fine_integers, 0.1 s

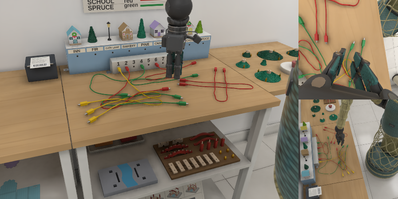R 555 -366 904, -1 0 -100, -21 98 0, 26. Camera 226 452 1299, 40 -76 -51, -88 -48 2
55480,-36649,90418,3279,-31194,-59,2601

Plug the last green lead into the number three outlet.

54874,-35860,90377,1838,-31315,-67,2601
